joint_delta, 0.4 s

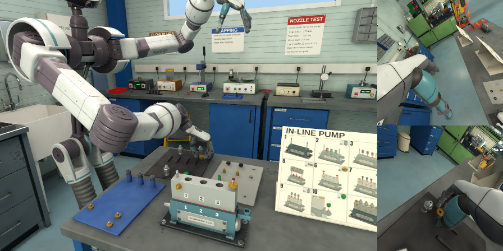R joints 72 16 -99 106 22 -77 85, 535 177 29, 0 0 -100, 97 26 0, 26, tips 21 32 153, 34 79 155, 9 78 155. L joints 106 61 -58 106 71 -105 52, 637 370 632, -1 0 -100, -96 -27 1, 119, tips 21 14 152, 30 -130 154, 6 -130 154. Torso joints 557. Base. Camera 873 -817 540, -36 88 -32, 93 37 -3

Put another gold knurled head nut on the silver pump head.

R500500499499498500501477t500504500i500489499m500494500 L501500500500500500500500
